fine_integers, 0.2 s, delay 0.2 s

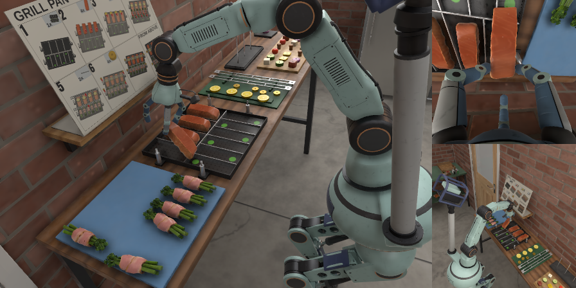R 560 39 127, 20 8 -98, 54 82 18, 67, tips 0 -33 146, 23 17 151, -55 32 146. Base. Camera 132 789 692, 27 -74 -62, -96 -26 -10
55982,3938,12747,8717,28341,2098,6737,0,-3297,14634,2314,1741,15123,-5470,3151,14625,0,0,0

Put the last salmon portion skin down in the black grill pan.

60298,2942,9327,8237,26658,2407,5254,0,-2526,14430,1589,754,14827,-5472,3157,14619,-4,9,0
